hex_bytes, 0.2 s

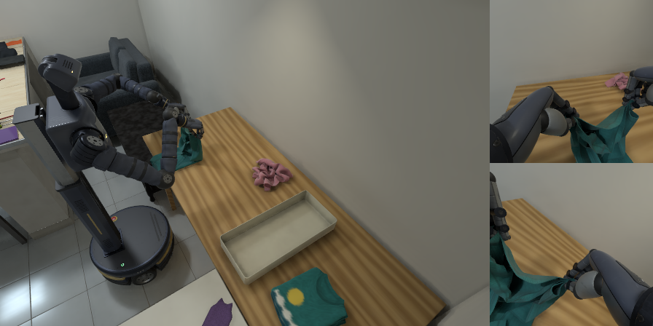R -265 910 1167, 9 99 6, 84 -11 53, 0, tips 15 40 124, 22 52 126, 2 47 125, -12 47 122, -27 49 110. L -351 909 1304, 42 76 -50, -84 11 -54, 0, tips 12 -44 123, 22 -50 126, 3 -51 128, -12 -47 122, -28 -86 110. Base. Camera 1896, 0 69 72, 100 0 0

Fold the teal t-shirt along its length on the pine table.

80B75C7EC800800800FFD8008008008008008008008008008008008008008008007FC8A37F0800800800FFF8008008008008008008008008008008008008008008008AD800800
